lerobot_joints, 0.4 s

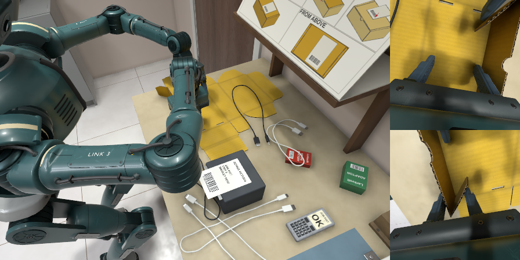R joints 96 30 -97 102 95 -85 -21, 442 -91 35, 0 0 -100, 100 3 0, 37. L joints 85 28 -89 90 97 -66 -29, 493 12 18, 1 -42 -91, -100 -3 0, 80. Torso joints 265. Base. Camera 295 -613 624, 19 63 -75, 93 -37 -8
{"right_j1.pos": 96.4, "right_j2.pos": 30.2, "right_j3.pos": -97.5, "right_j4.pos": 101.8, "right_j5.pos": 94.5, "right_j6.pos": -84.5, "right_j7.pos": -20.8, "right_grip.pos": 34, "left_j1.pos": 84.7, "left_j2.pos": 27.6, "left_j3.pos": -89.0, "left_j4.pos": 89.6, "left_j5.pos": 97.3, "left_j6.pos": -66.3, "left_j7.pos": -29.1, "left_grip.pos": 73, "t1.pos": 265.3, "forward.pos": 0.0, "left.pos": 0.0, "turn_left.pos": 0.0}

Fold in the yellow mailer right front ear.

{"right_j1.pos": 98.3, "right_j2.pos": 36.3, "right_j3.pos": -96.1, "right_j4.pos": 102.6, "right_j5.pos": 96.2, "right_j6.pos": -87.5, "right_j7.pos": -26.1, "right_grip.pos": 34, "left_j1.pos": 84.2, "left_j2.pos": 27.5, "left_j3.pos": -89.4, "left_j4.pos": 89.4, "left_j5.pos": 96.7, "left_j6.pos": -65.7, "left_j7.pos": -28.8, "left_grip.pos": 73, "t1.pos": 264.8, "forward.pos": 0.0, "left.pos": 0.0, "turn_left.pos": 0.0}
